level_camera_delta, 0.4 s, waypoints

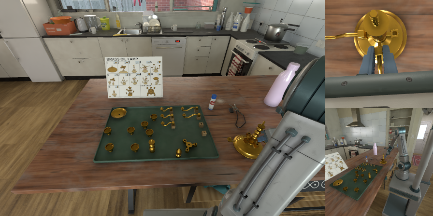R 463 535 407, -6 90 43, 99 0 14, 13. Base. Camera 1542, 0 65 76, 100 0 0

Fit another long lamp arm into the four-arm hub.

R500503500500500500487 B500500500
